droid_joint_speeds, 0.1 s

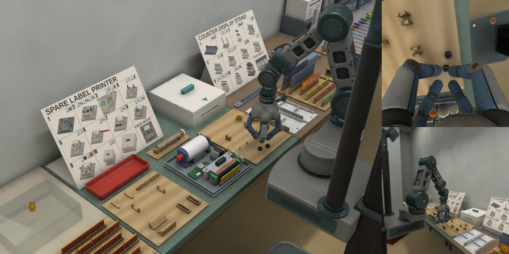R joints 86 -102 13 135 0 31 -107, 338 -92 61, 1 0 -100, -54 84 0, 25, tips 0 -23 156, 21 0 155, 0 21 155, -20 0 155. Torso joints 577. Base. Camera -374 1217 1130, 51 -64 -58, -77 -64 2

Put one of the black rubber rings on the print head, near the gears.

[0.03, 0.08, 0.01, -0.01, 0.03, 0.04, 1.29, 0.88, 0.000, 0.014, 0.001, -0.012, 0.000, -0.002, 0.000, -0.013, -0.002, 0.011, 0.000, -0.001, 0.000, 0.000, 0.000, 0.00]
